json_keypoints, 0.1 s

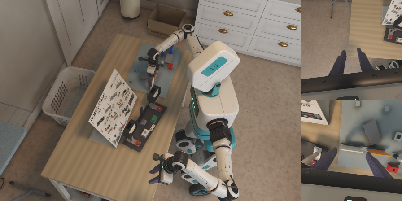R 341 -380 108, 0 0 -100, -39 -92 0, 99. L 429 428 381, 43 -8 -90, -20 -98 -1, 39. Base. Camera 507 923 1780, -7 -56 -83, -100 10 2
{"right": {"points": [340.3, -380.1, 228.0, 363.9, -324.8, 108.3, 317.3, -434.6, 107.8]}, "left": {"points": [378.2, 437.9, 488.7, 423.4, 399.4, 380.4, 435.3, 456.7, 380.8]}, "base": [0.0, 0.0, 0.000]}

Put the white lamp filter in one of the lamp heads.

{"right": {"points": [340.8, -378.3, 217.5, 363.9, -322.8, 97.8, 318.3, -433.1, 97.3]}, "left": {"points": [378.1, 437.6, 488.6, 423.3, 399.1, 380.3, 435.2, 456.4, 380.7]}, "base": [-0.2, 0.0, 0.000]}
